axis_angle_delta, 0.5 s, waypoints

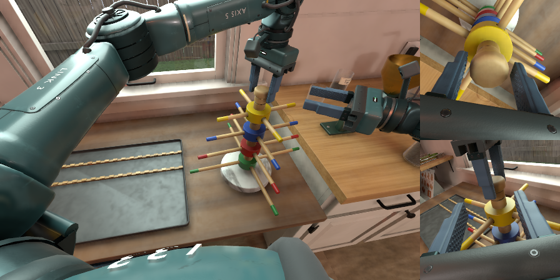R 542 -55 375, 19 98 -7, 98 -19 0, 56. L 571 62 348, 1 1 -100, 55 83 1, 52. Base. Head 21 45. Camera 105 29 619, 66 25 -71, 36 -93 0

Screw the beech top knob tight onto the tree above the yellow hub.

right position: 0.0 0.0 0.0; rotation: 0.70 -0.10 -0.71 0.1
left position: -0.1 0.0 0.0; rotation: -0.01 -0.01 1.00 30.8
base: 0.0 0.0 0.0
head: -0.1 0.0
